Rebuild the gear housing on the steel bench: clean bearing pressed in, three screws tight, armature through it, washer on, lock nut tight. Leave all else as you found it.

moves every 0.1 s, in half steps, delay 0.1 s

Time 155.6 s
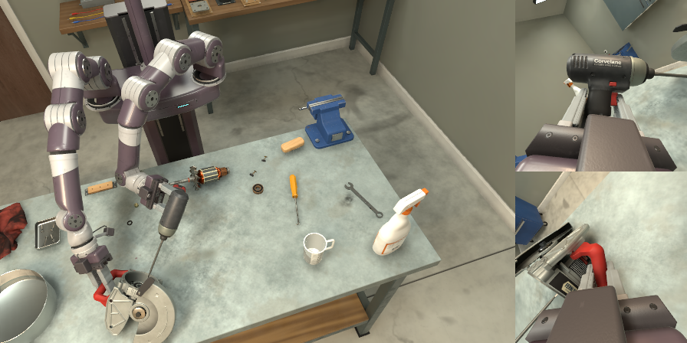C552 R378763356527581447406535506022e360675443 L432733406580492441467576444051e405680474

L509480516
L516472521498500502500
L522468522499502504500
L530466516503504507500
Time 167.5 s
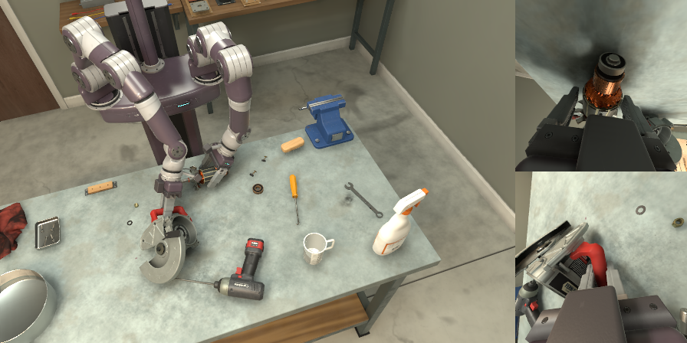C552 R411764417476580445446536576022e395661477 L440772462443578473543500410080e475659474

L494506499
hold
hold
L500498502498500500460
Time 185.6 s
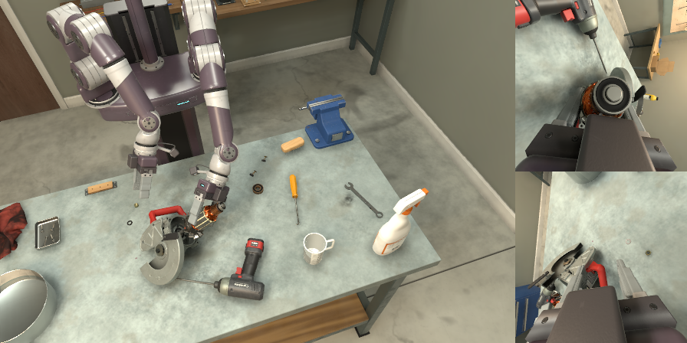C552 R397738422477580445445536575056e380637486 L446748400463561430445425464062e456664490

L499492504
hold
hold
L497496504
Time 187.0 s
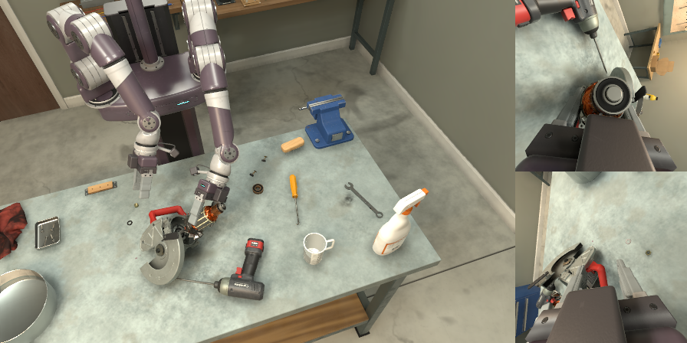C552 R397738422477580445445536575056e380637486 L446748400463561430445425464062e456664490

L502486502501502494500
L498484502504502489500
L496488501502502490500
hold
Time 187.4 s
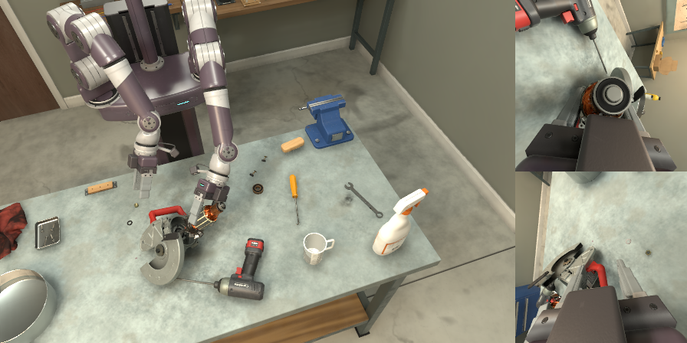C552 R397738422477580445445536575056e380637486 L446746399465564431442428463062e456662489

hold
hold
hold
L499496504
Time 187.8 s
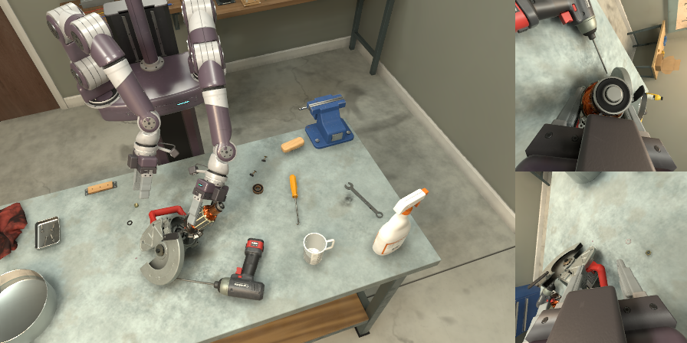C552 R397738422477580445445536575056e380637486 L446746399465564431441428464062e455662489

L495498503
L493500503
L491500503
L491500503
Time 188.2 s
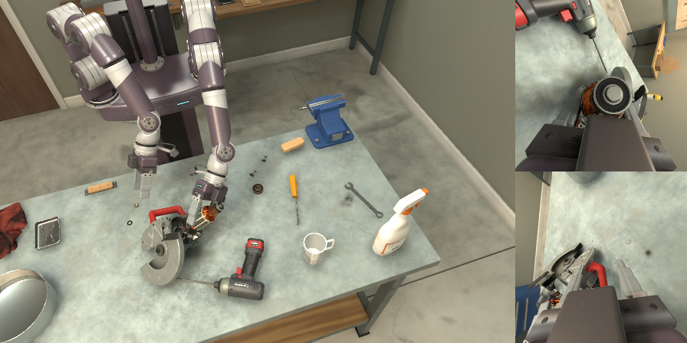C552 R397738422477580445445536575056e380637486 L445747399465563431441428464062e455663489

L501494504500500500500
L501494504
hold
hold
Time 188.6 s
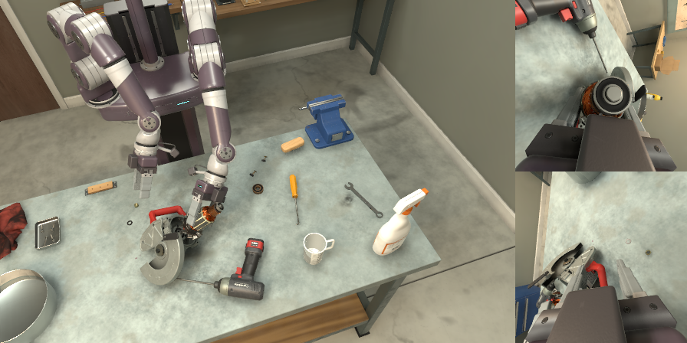C552 R397738422477580445445536575056e380637486 L445747399465563431442428463062e455663489

hold
hold
L501492504
hold
L501492504
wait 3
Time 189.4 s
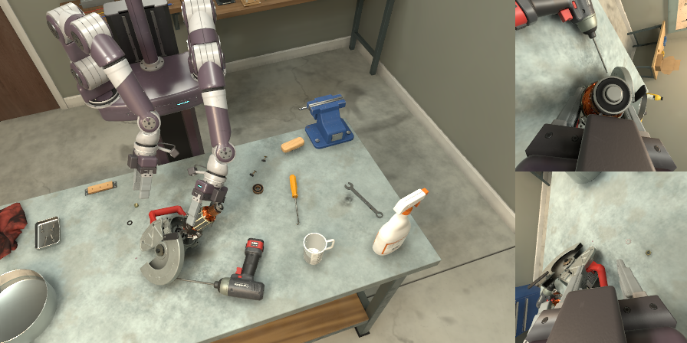C552 R397738422477580445445536575056e380637486 L445747399465564431441428463062e455663489

L503496507497498504500
L503498507497500506500
L502498502501502504500
L498496500504504501500
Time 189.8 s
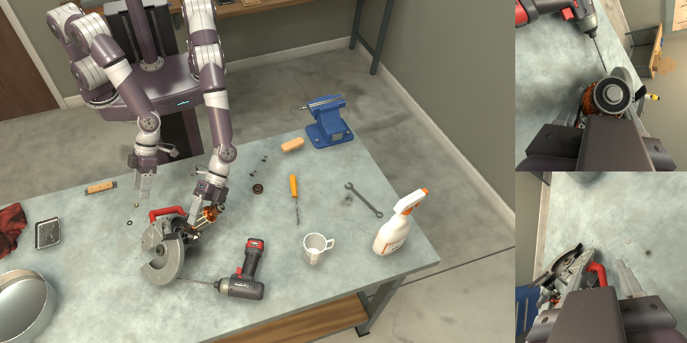C552 R397738422477580445445536575056e380637486 L445748399463562431444426464062e456664489

L496494499503504496500
L496492501503504494500
L496492501503504494500
L495494503501502494500
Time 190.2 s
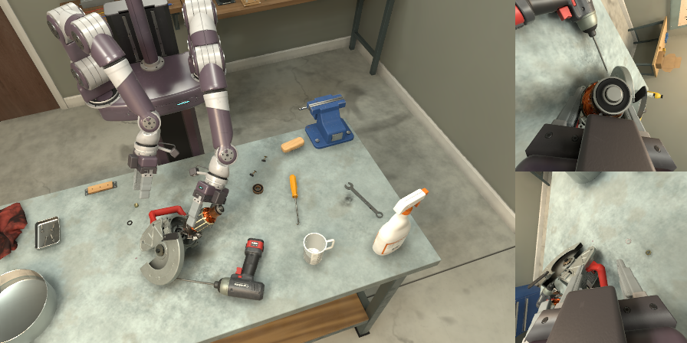C552 R397738422477580445445536575056e380637486 L445747398462565434441428463062e456663487

L495494505499500494500
L495492507499498492500
L497490506499498492500
L499492506499498494500
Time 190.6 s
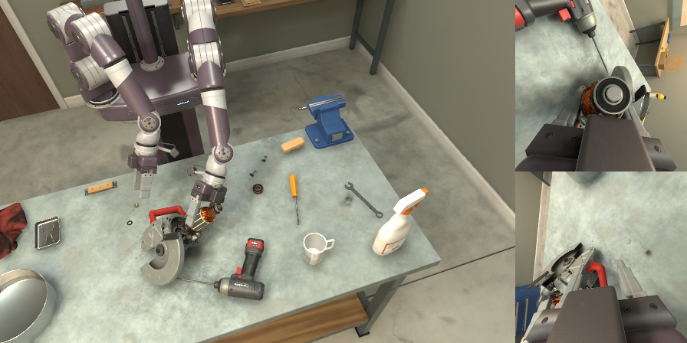C552 R397738422477580445445536575056e380637486 L444747399466566433438431463062e454661488

L501494508496496497500
L501492508494496497500
L503494509496496499500
L503494507498498502500
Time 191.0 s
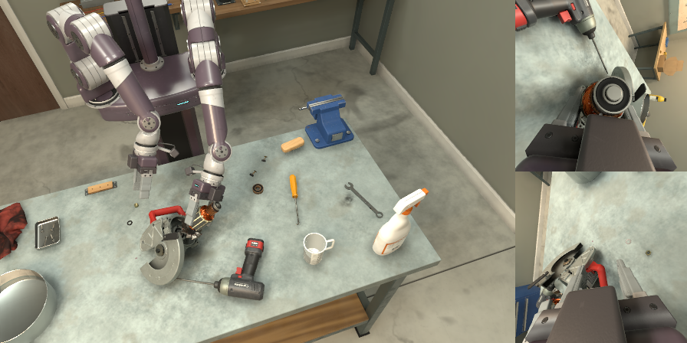C552 R397738422477580445445536575056e380637486 L444747399468564430439430463062e453662490

L503496507497498504500
L501498506497498504500
L501498504497500506500
L502498502499502506500
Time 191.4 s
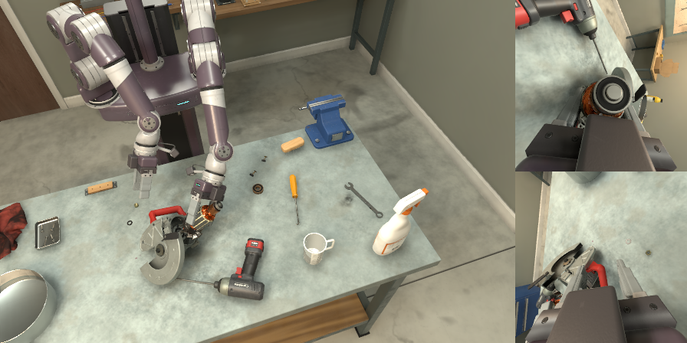C552 R397738422477580445445536575056e380637486 L444747400467562429442428463062e454664491

L500496502501502504500
L498496500502504502500
L496494499502504498500
L496492499503502496500
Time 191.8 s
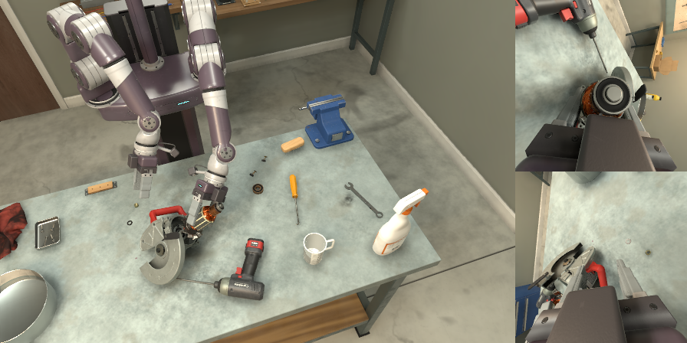C552 R397738422477580445445536575056e380637486 L445747399465563431442427464062e455664490

L498494502
hold
hold
hold
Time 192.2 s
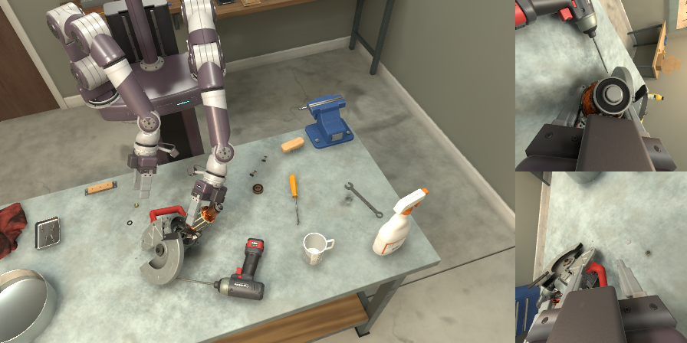C552 R397738422477580445445536575056e380637486 L444747399465564431441428463062e455663489

hold
L501492504
hold
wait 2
L503494505498498502500
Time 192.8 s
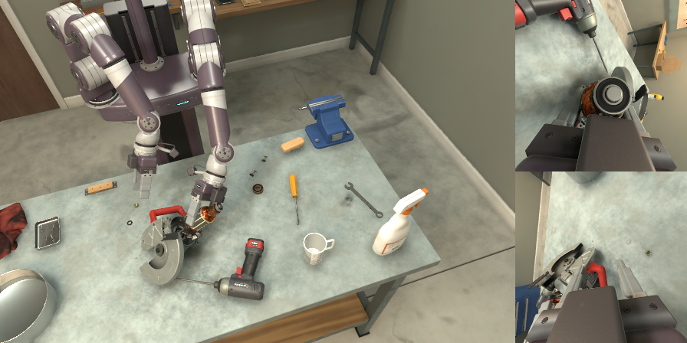C552 R397738422477580445445536575056e380637486 L444747399465564432441428463062e455663489

L505498505497498508500
L503500505496498509500
L500498500501502508500
L499496496503506505500
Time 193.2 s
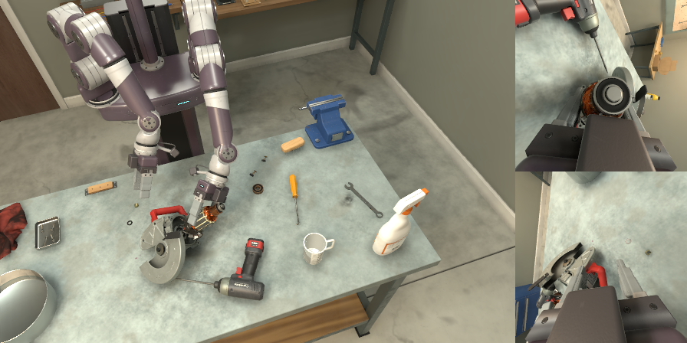C552 R397738422477580445445536575056e380637486 L445748400463562431444426464062e456665490

L497492495504506501500
L492490497505504497500
L492490497503504494500
L494488499501502494500
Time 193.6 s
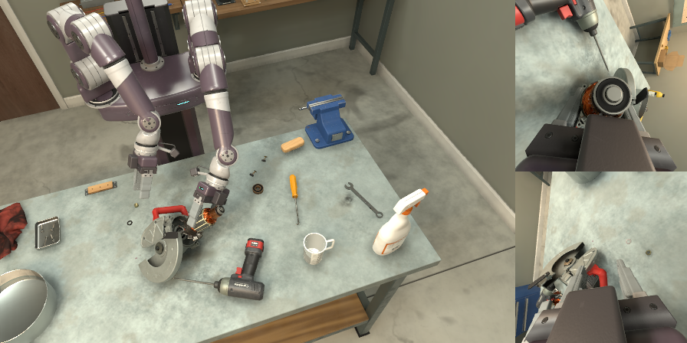C552 R397738422477580445445536575056e380637486 L445747398462566436440429463062e456663486

L495490505499498494500
L497490506497498493500
L497486508496498491500
L499488508495496493500
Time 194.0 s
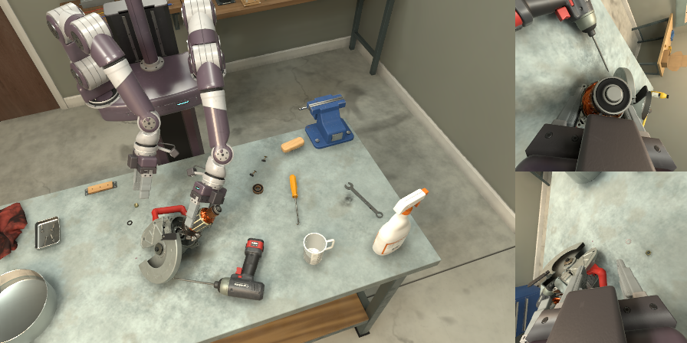C552 R397738422477580445445536575056e380637486 L444747398465567435437431463062e455662487

L500492510494492497500
L500494512492492499500
L500494512492494501500
L502496511493496503500
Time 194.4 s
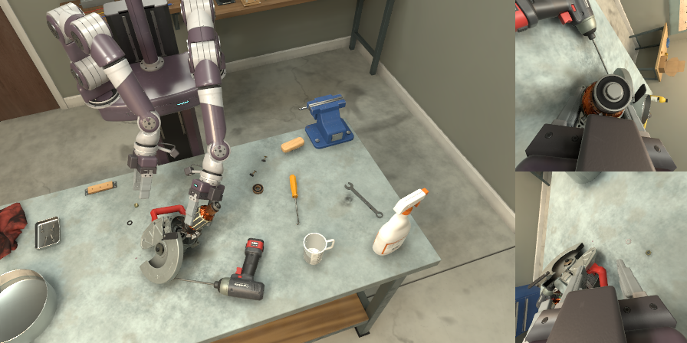C552 R397738422477580445445536575056e380637486 L444747399470565430438431463062e453663491

L503496507497496506500
L503498505497498508500
L503498505496500509500
L502498502498502510500
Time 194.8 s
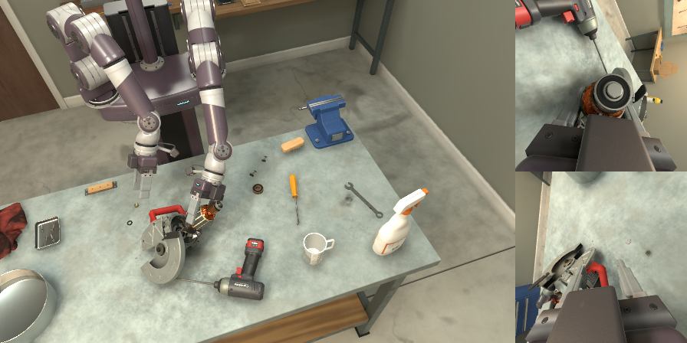C552 R397738422477580445445536575056e380637486 L444748400468561428442427464062e453665493

L500498498503504509500
L497496495503506505500
L494492497505504497500
L494490501503502494500
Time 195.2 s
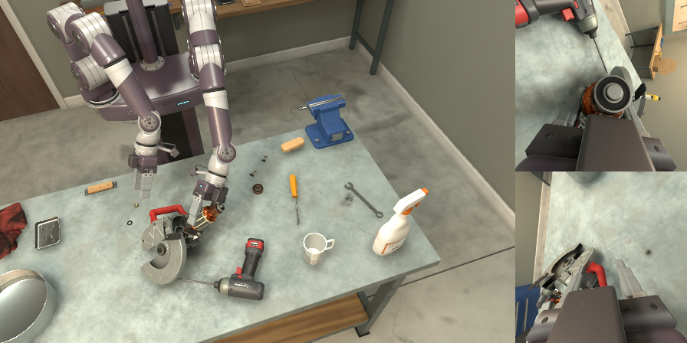C552 R397738422477580445445536575056e380637486 L445748399464562430442427464062e455665490

hold
hold
hold
hold
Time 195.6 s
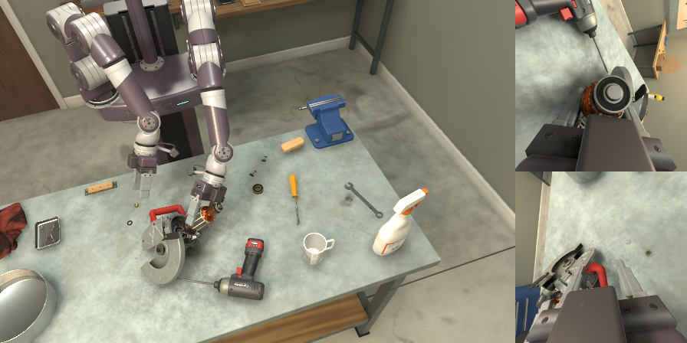C552 R397738422477580445445536575056e380637486 L444747399466564431440429463062e454664490

L500492502500500500500
L502492502
hold
hold
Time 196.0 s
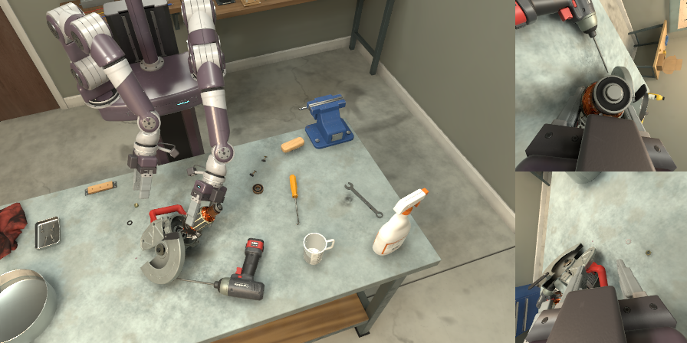C552 R397738422477580445445536575056e380637486 L444747399465564432440429463062e455664490

hold
L501494504498500502500
L501494504497498504500
L500496502499500504500
hold
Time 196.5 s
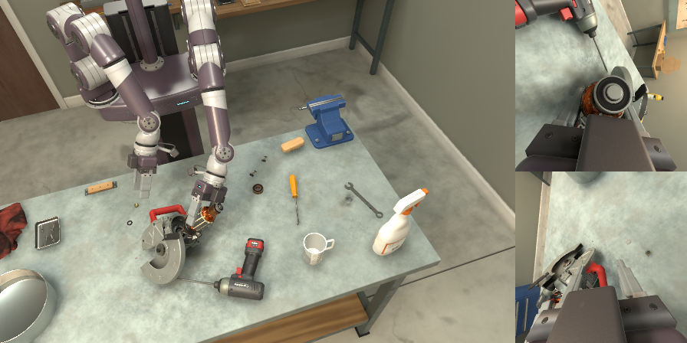C552 R397738422477580445445536575056e380637486 L444748399465564431441428463062e455664490

L498496502500502502500
L498496502502502502500
L498496502502502500500
L498494502500502498500
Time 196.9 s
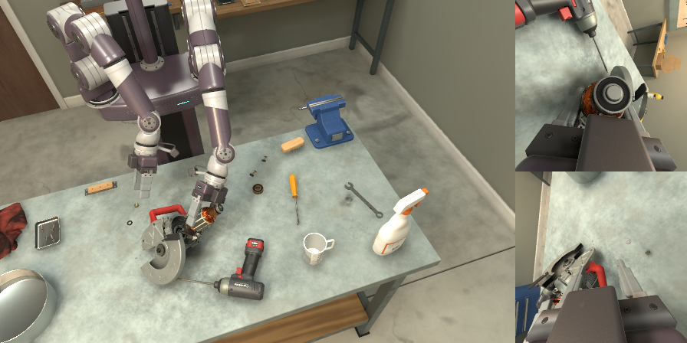C552 R397738422477580445445536575056e380637486 L444748399464564433441428463062e455664489

L496492501501502496500
L498492502501500496500
L497492504499498496500
L499490504496498497500
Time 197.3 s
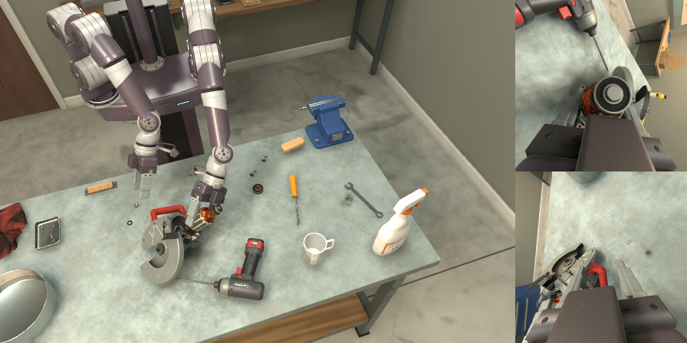C552 R397738422477580445445536575056e380637486 L444748399465566434439430463062e454663489

L499490504496498497500
L499490506496496497500
L499492506496496499500
L499494506496498501500
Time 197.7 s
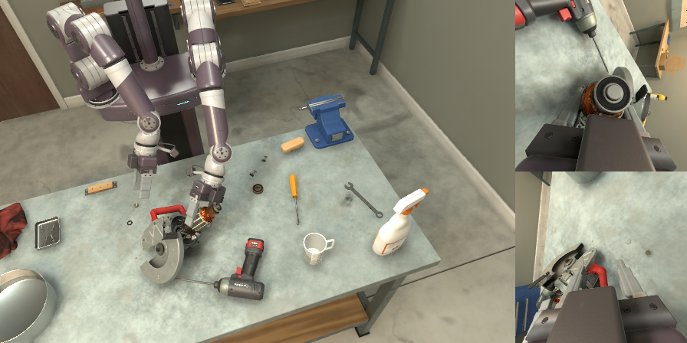C552 R397738422477580445445536575056e380637486 L444747399467565432439430463062e454663490

L501496504497498504500
L501494504497498504500
L499496504497498504500
L499496504497500504500
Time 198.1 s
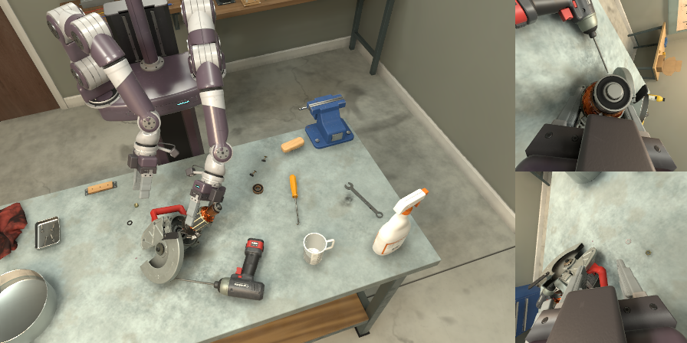C552 R397738422477580445445536575056e380637486 L444748399467564430440429463062e454664491

L500496502499502506500
hold
L498494500502502502500
L496494501502502500500
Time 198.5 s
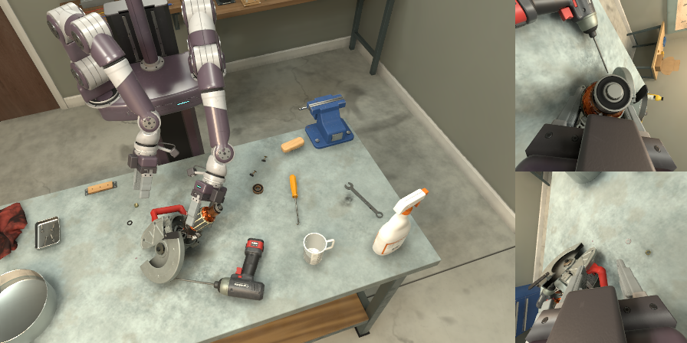C552 R397738422477580445445536575056e380637486 L444748399465563431441428464062e454665490

L495494503500500500500
hold
hold
hold
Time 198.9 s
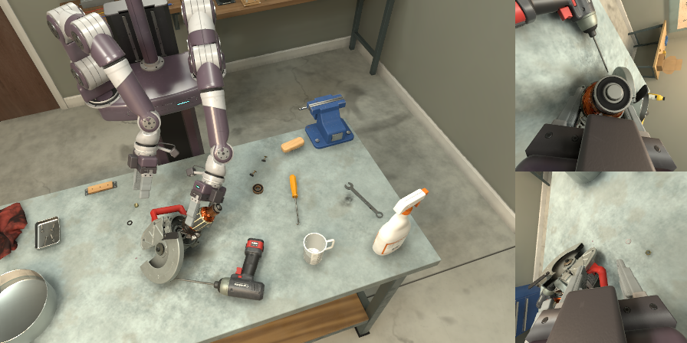C552 R397738422477580445445536575056e380637486 L444748399466564431440429463062e454664490

hold
L498494502500500500500
L496496501
L494500501498500500500
L491500503
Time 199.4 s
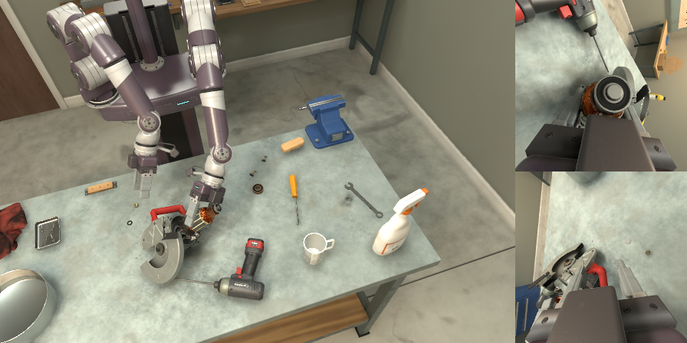C552 R397738422477580445445536575056e380637486 L443748399466565432440429463062e454664490

L491500503
L492500501
L492500501
L501494504
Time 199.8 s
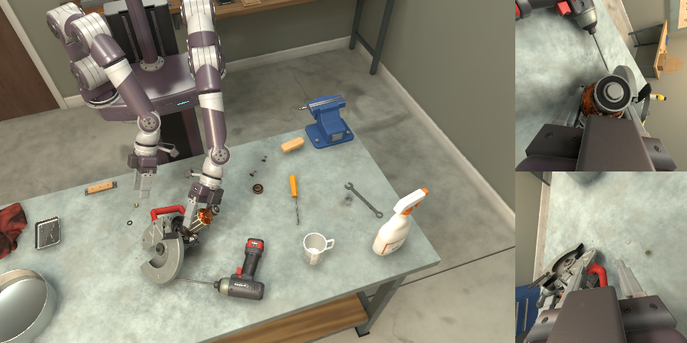C552 R397738422477580445445536575056e380637486 L442750399466564431440429463062e453666490

hold
L500492502
hold
hold
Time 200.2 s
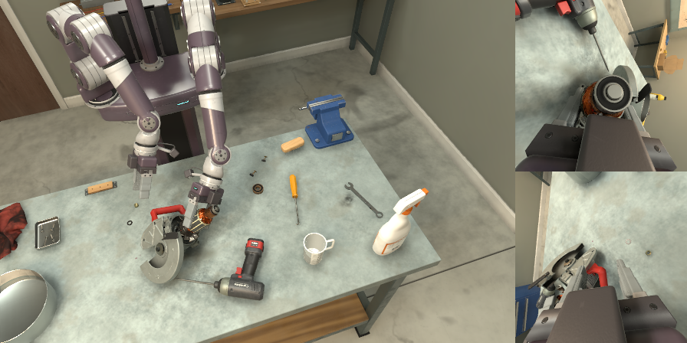C552 R397738422477580445445536575056e380637486 L442750399466564432440429463062e453666490

hold
hold
L502492502
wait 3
L503496505497498504500
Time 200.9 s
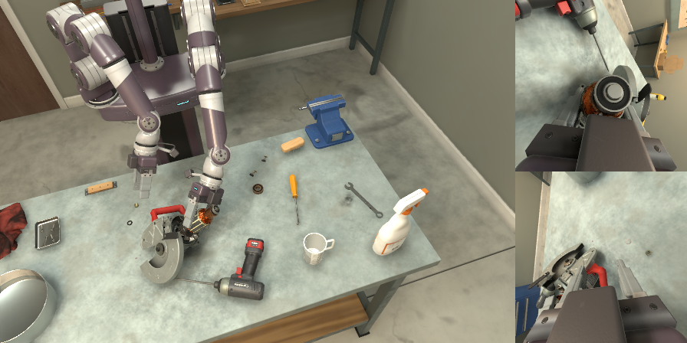C552 R397738422477580445445536575056e380637486 L442750399466564432440429463062e453666489

L501496504
L500498502499500504500
L498496498502502502500
hold
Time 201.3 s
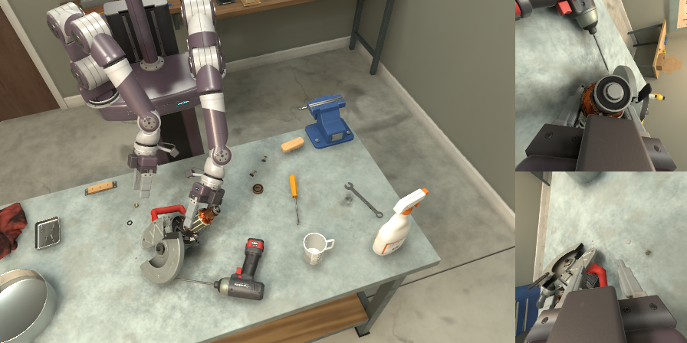C552 R397738422477580445445536575056e380637486 L442750399465564432441428463062e454666489

L498496500500502500500
L496494499500502498500
L498494502500500498500
L497492504500498498500
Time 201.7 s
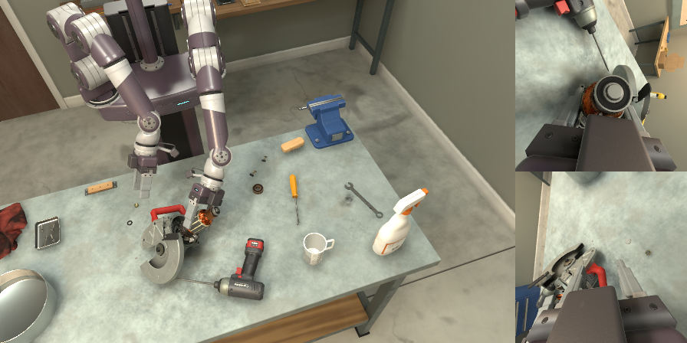C552 R397738422477580445445536575056e380637486 L442750398465565433439429463062e454665488

L495490503499498496500
hold
L497490506496498497500
hold
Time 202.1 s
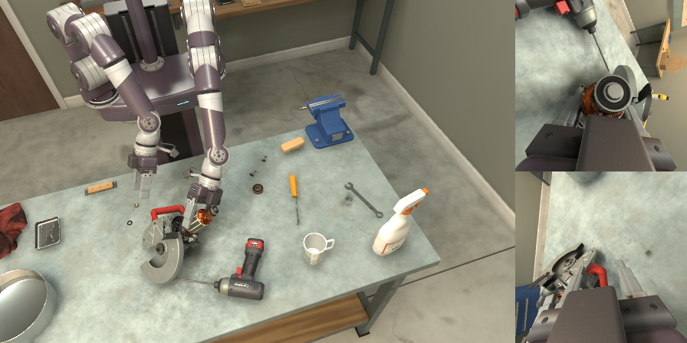C552 R397738422477580445445536575056e380637486 L441749398467566432438431463062e453665489

L499490508496498499500
L499494506496498501500
L499498506497498504500
hold
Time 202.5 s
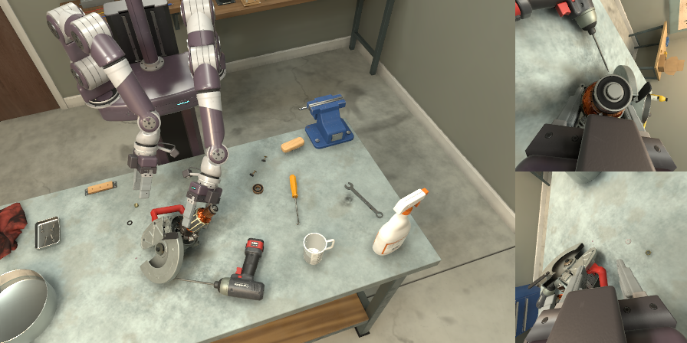C552 R397738422477580445445536575056e380637486 L441750399468564430439430463062e452666491

L501496506497498504500
L499496504497500504500
L499498504499500504500
L500498500501502504500
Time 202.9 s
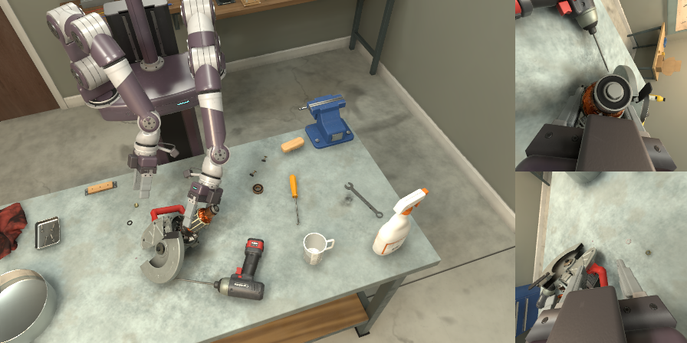C552 R397738422477580445445536575056e380637486 L441750399467563430440429464062e453667491

hold
L496492499500502498500
hold
L498494502500500500500
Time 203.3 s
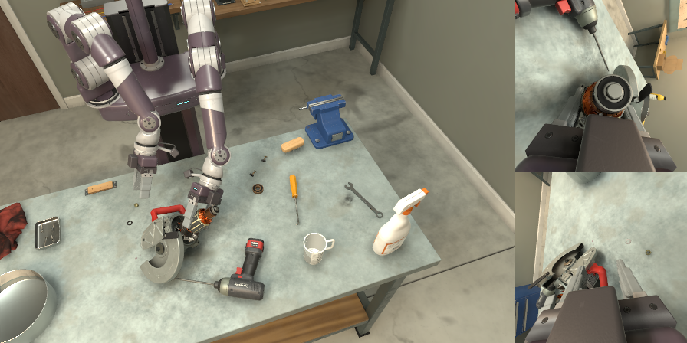C552 R397738422477580445445536575056e380637486 L441750399466564431440429463062e453666490

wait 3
L497496504500500500500
L493496503
L491500503
L499494504
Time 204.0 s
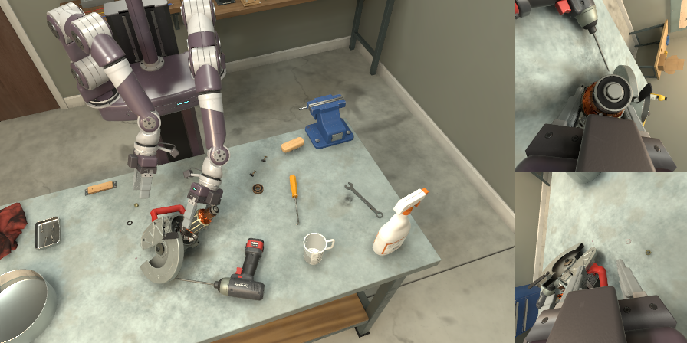C552 R397738422477580445445536575056e380637486 L441750399467565432440430463062e453666489

hold
hold
hold
hold
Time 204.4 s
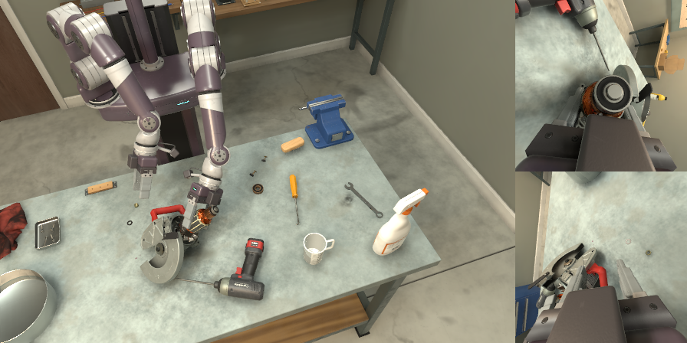C552 R397738422477580445445536575056e380637486 L441750399466565432440429463062e453666489

hold
L500492502
L502492502
hold
hold
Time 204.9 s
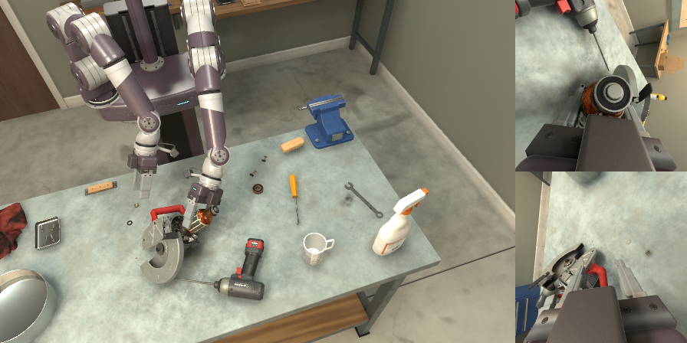C552 R397738422477580445445536575056e380637486 L441750399466565432440429463062e453666489

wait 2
L501494504498498502500
L502498502497500504500
L500498502
L498496500500502500500
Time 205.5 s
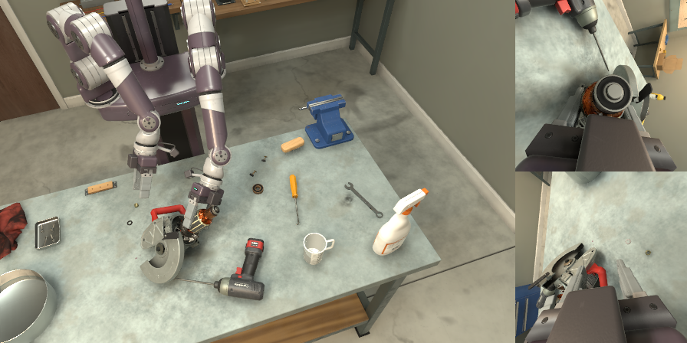C552 R397738422477580445445536575056e380637486 L442750399465564432440428464062e453666489

L496494499502502498500
hold
L498496502500500500500
L498492500500500498500
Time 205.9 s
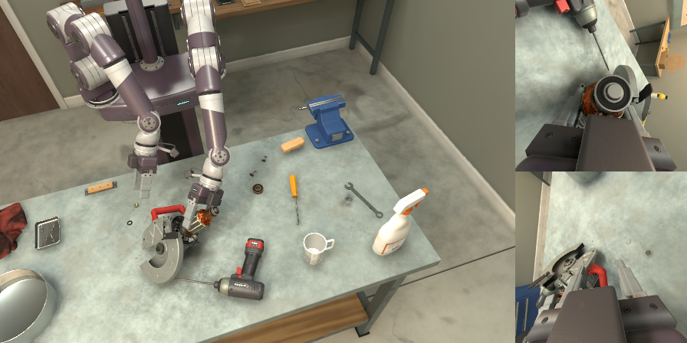C552 R397738422477580445445536575056e380637486 L441750398465565433439430463062e453666488

L496492501499500496500
hold
L497490504498498498500
L499488508496496497500
